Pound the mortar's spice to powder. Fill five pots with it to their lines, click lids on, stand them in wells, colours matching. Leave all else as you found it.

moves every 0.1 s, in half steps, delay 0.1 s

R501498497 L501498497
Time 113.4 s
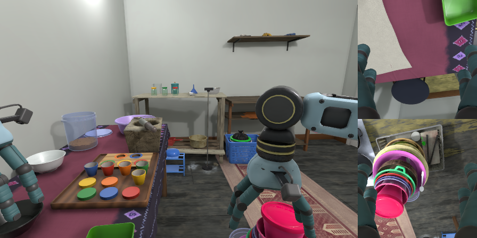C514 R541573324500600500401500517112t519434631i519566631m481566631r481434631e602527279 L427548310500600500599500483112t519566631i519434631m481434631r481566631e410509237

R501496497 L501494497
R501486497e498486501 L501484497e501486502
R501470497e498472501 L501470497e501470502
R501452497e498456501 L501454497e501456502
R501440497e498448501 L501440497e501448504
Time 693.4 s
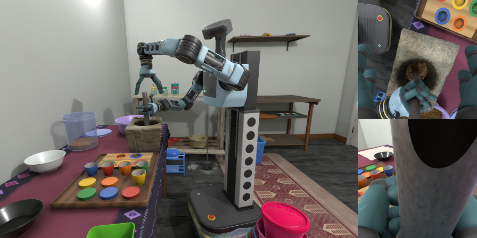C514 R436545515432504427427501568000t519513614i519483584m481480580r481510603e508554622 L460523492507598480407500464112t519566631i519434631m481434631r481566631e510477449

R485648480r500508488e549568444
R491498471i500494500e476500476
R500382466e417444497
R500480460i500494499r500508488e469496474
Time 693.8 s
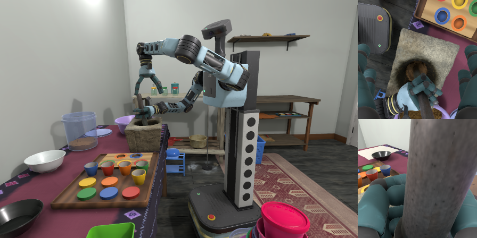C514 R432553511433505426426501568000t519512614i519483584m481480580r481510603e508558616 L460522492507598480407500464112t519566631i519434631m481434631r481566631e510477449

R508594460e528546451
R519510462e493512473
R532396469m500498505e446464496
R535486472r500508488e498506488
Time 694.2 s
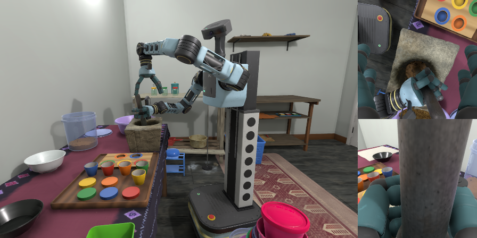C514 R433553505432506427426500568000t519512614i519483584m481480580r481511603e506560612 L460522492507598480407500464112t519566631i519434631m481434631r481566631e510477449

R541598476e560548472
R544514488i500494500m500497504e516514499
R549394501e459462522
R543484509i500494499e513498521
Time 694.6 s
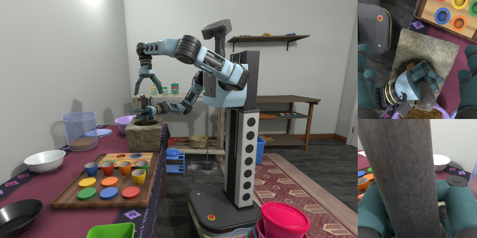C514 R439553502432506427427500568000t519512614i519483584m481480580r481511603e509562610 L460522492507598480407500464112t519566631i519434631m481434631r481566631e510477449

R544598513e574534508
R535512524503500497500i500495501e521496531
R531394532m500497503e455446550
R519478538i500496501e503476543
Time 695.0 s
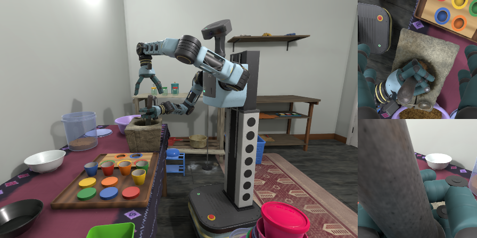C514 R445553505432505427427500568000t519512614i519483584m481480580r481511603e513562615 L460522492507598481407500464112t519566631i519434631m481434631r481566631e510477449

R516606537e573522518
R505532536m500496503e522488537
R499386536e435424552
R483456537e467456542
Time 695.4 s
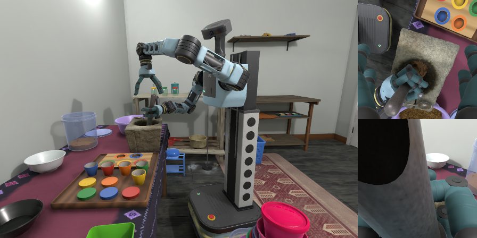C514 R446554511432505427426500568000t519513614i519483584m481480581r481510603e516560620 L460522492507598481407500464112t519566631i519434631m481434631r481566631e510477449

R479598532e545518502
R478564522r500508488e516502510
R476396512e422422531
R482328508m500497504e386388543
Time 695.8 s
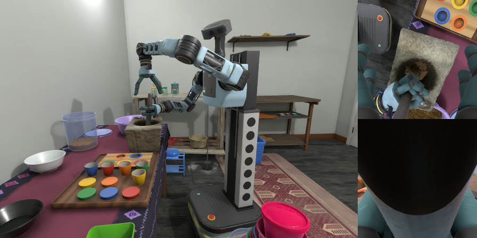C514 R442554515432504426426500568000t519513614i519483584m481479581r481510604e515558622 L460522492507598480407500464112t519566631i519434631m481434631r481566631e510477449

R491352505506500498500e409406531
R505426503m500498505e453446517
Re480476509
Re487486504
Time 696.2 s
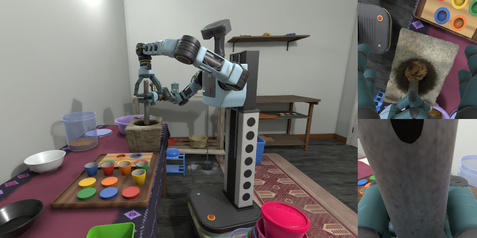C514 R439534516432505427426500568000t519513614i519483584m481479580r481510604e505547626 L459523492508598480407500464112t519566631i519434631m481434631r481566631e510477449

Rm500499506e490490503
Re490490503
Re490490503
Re491488505
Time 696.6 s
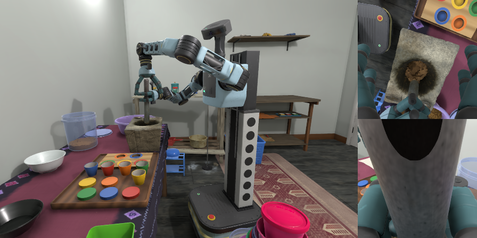C514 R439533516432504426426500568000t519513614i519483584m481480580r481510603e505548626 L459523492508598480407500464112t519566631i519434631m481434631r481566631e510477449

R499534498e506508500
R482658497503500497500e562574470
R473720496e584602448
R475584487e507528477
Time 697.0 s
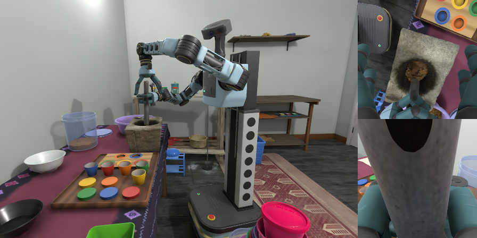C514 R437545516432504426426500568000t519513614i519483584m481480580r481510603e512557622 L460522492507598480407500464112t519566631i519434631m481434631r481566631e510477449

R483402480e423442502
R483452472i500494499e446474488
R485598467e520548445
R497566463m500498505r500508488e504532459
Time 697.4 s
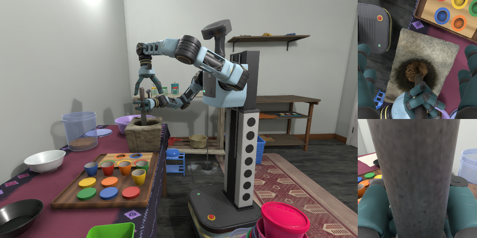C514 R433546513432504426426500568000t519512614i519483584m481480580r481510603e508558618 L459523492508598480407500464112t519566631i519434631m481434631r481566631e510477449

R509412462e437460487
R517446461e458480486
R521586460r500508488e537548452
R529562467e522534472
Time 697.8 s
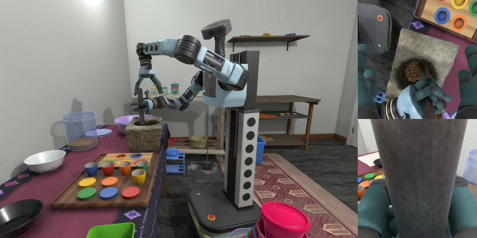C514 R432547506432504427426500568000t519512614i519483584m481480580r481511603e507560612 L459523492508598480407500464112t519566631i519434631m481434631r481566631e510477449

R539406477m500498505e454466500
R541446485504500499500m500498504e480482509
R544586488m500497504e563544482
R546556500e545528504
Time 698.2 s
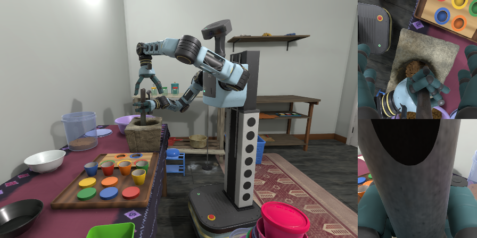C514 R437547502432505427427500568000t519512615i519483584m481480580r481511603e508562611 L459523492508598480407500464112t519566631i519434631m481434631r481566631e510477449

R546400512i500495501e463460529
R540442521i500494499m500497503e488472540
R537586524i500494500e572526515
R529558531503500497500i500495501e546508533
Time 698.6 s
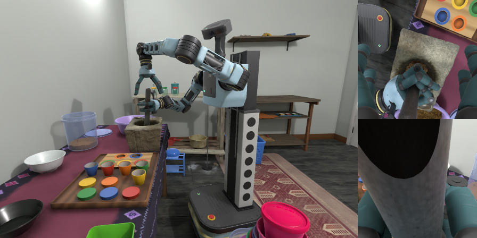C514 R444547504432505427427500568000t519512615i519483584m481480580r481511603e512562614 L459523492508598481407500464112t519566631i519434631m481434631r481566631e510477449

R520402538i500496501e456440552
R507438542m500496503e472452555
R502586539e558516517
R496582535e543508524
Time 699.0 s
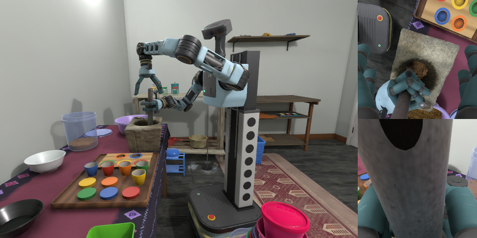C514 R446547510432505427427500568000t519513614i519483584m481480580r481510603e515560620 L459523492508598481407500464112t519566631i519434631m481434631r481566631e510477449

R491416530e447432544
R478412530r500508488e433428547
R468560525m500497504e517508501
R472604517e537532486
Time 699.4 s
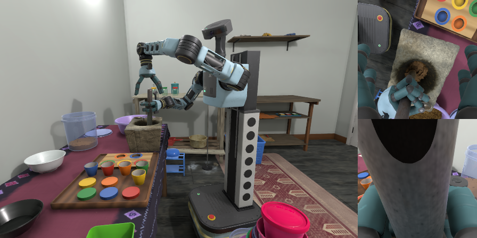C514 R442545515432504427427500568000t519513614i519483584m481479580r481510604e513556624 L459523492508598481407500464112t519566631i519434631m481434631r481566631e510478449

R474464504e462470506
R474388498i500495501m500498505e414428521
R463508489i500494499e472498484
R471608482m500499506e518542458
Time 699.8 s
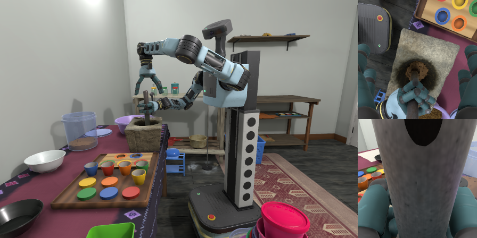C514 R437545516432504427427500568000t519512614i519483584m481479580r481510604e509554623 L459523492508598480407500464112t519566631i519434631m481434631r481566631e510478449

R481506473e470496478
R493390466i500494500e417440497
R492488463i500494499m500499507e467496475
R500600460r500508488e525550448
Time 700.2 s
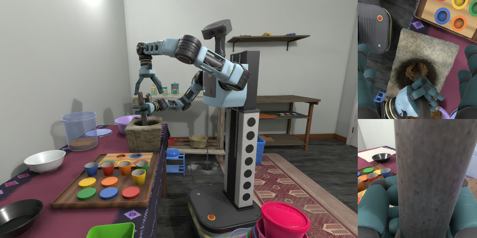C514 R432545511432504427427500568000t519512614i519483584m481480580r481510603e505555618 L459523492507598480407500464112t519566631i519434631m481434631r481566631e510477449

R511514461e486510471
R526396464e439456494
R529486467m500499506r500508488e491502484
R537600471e552552466
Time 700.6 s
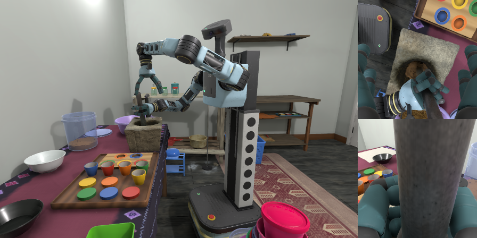C514 R433545505432504427427500568000t519512614i519483584m481480580r481510603e503557613 L459523492508598480407500464112t519566631i519434631m481434631r481566631e510477449

R540514481i500494500e510514493
R546394492i500494499m500498505e455458517
R542488501e509498514
R546598506e570540501
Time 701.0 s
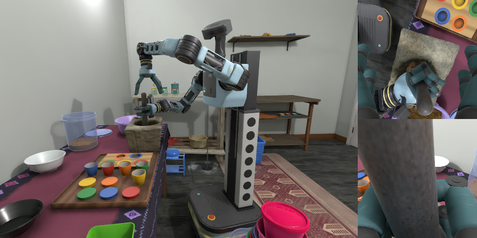C514 R439545502432504427427500568000t519512615i519483584m481480580r481511603e505559612 L460523492508598480407500464112t519566631i519434631m481434631r481566631e510477449

R541512516i500495501e521502525
R538392526m500497504e456444546
R527476531i500496501e503478541
R524604534e574526520
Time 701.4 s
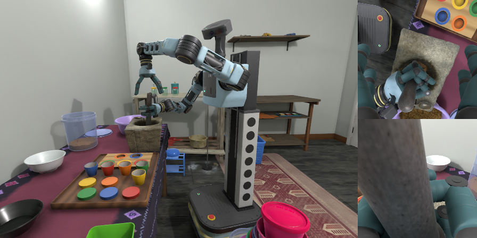C514 R444545505432504427427500568000t519512614i519483584m481480580r481511603e509559616 L460523492508598481407500464112t519566631i519434631m481434631r481566631e510477449

R512526538e523488539
R505358536m500497503e427412555
R500318527t500513489e399394551
R506370513505498496500m500496503e424420531
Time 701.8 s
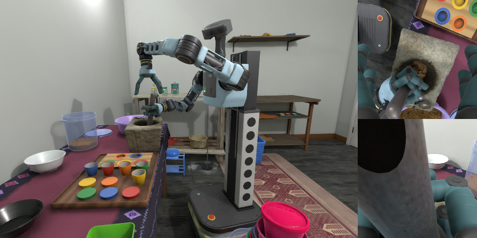C514 R445543511432503427427500568000t519513614i519483584m481480580r481511603e507553622 L460523492507598481407500464112t519566631i519434631m481434631r481566631e510477449

Rt500512490e469460514
Re485482507
Re490490503
Re490490503
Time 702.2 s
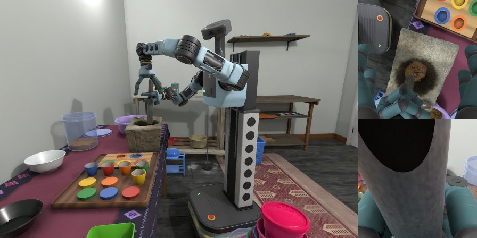C514 R446533512433505426426500567000t519512614i519483584m481480580r481510603e504550624 L460523492507598480407500464112t519566631i519434631m481434631r481566631e510477449

Re490492503
Re490492503
Re493490504
R498574507503502497500e533524504
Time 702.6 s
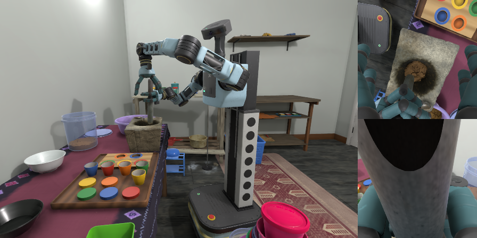C514 R446533512433504426426500567000t519512614i519483584m481480580r481510603e505550624 L459523492508598480407500464112t519566631i519434631m481434631r481566631e510477449

R488702516502502499500e608584484
R485692524505500496500e596568492
R484518522m500497504e490474522
R480390517e415406542
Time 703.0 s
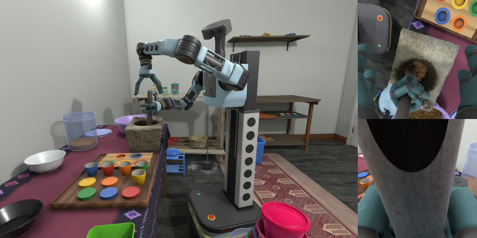C514 R443555514433503426426500567000t519512614i519483584m481479581r481510603e516558623 L460522492507598481407500464112t519566631i519434631m481434631r481566631e510477449

R466490513504500499500e466472511
R466618507e540548468
R473554496m500498505e502520480
R477388488
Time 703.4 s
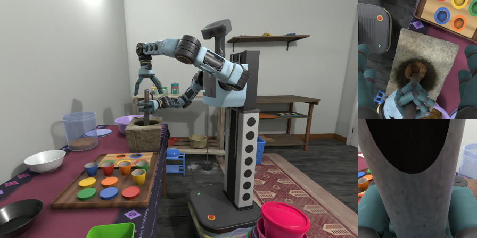C514 R437555516433504426426500567000t519513614i519483584m481479581r481510603e514558621 L460523492507598480407500464112t519566631i519434631m481434631r481566631e510477449

R480404483i500494499e438462497
R481536479506500498500e505530463
R488660476e561584436
R493536471i500494500e498524467
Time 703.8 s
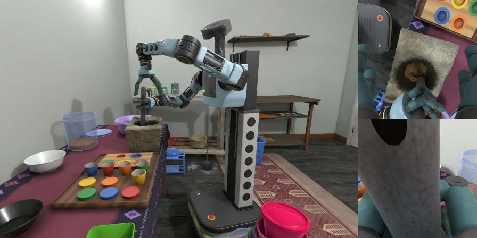C514 R433550513433505426426500567000t519512615i519483584m481480580r481510603e511560617 L459523492508598480407500464112t519566631i519434631m481434631r481566631e510477449

R502378466e421446496
R507448462i500494499m500499506e455482485
R512586460e530544450
R524546465e512526471
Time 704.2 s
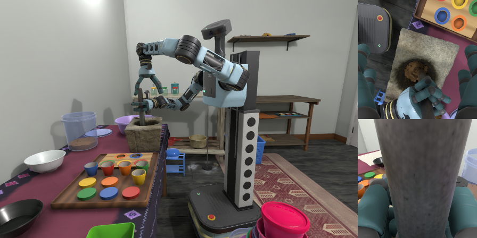C514 R432548508432505426426500568000t519512615i519483584m481480580r481510603e508560613 L459523492508598480407500464112t519566631i519434631m481434631r481566631e510477449

R535402472e450466495
R539458477m500498505e485492499
R542592480r500508488e561546474
R546546492503500497500i500494500e533524498
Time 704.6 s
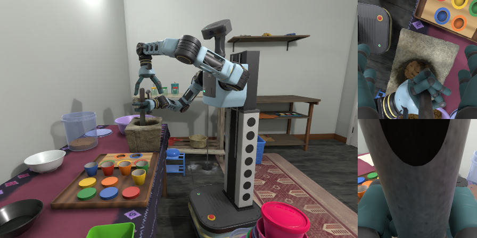C514 R436548503432505427426500568000t519512615i519483584m481480580r481511603e509562610 L459523492508598480407500464112t519566631i519434631m481434631r481566631e510477449

R549398503i500495501e461462523
R542456514i500494499m500498504e497484530
R542592518m500497504e575532510
R534544527i500495501e540506531
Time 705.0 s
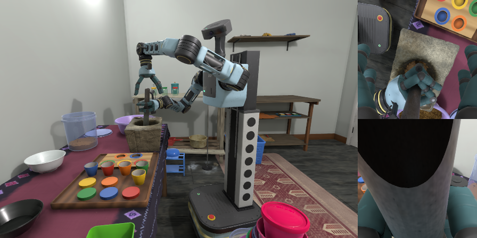C514 R442548503432505427427500568000t519512615i519483584m481480580r481511603e513564612 L459523492508598481407500464112t519566631i519434631m481434631r481566631e510477449

R527398533e453442551
R515450539i500496501m500497503e483462552
R510596539e567518518
R503564537m500496503e537500530
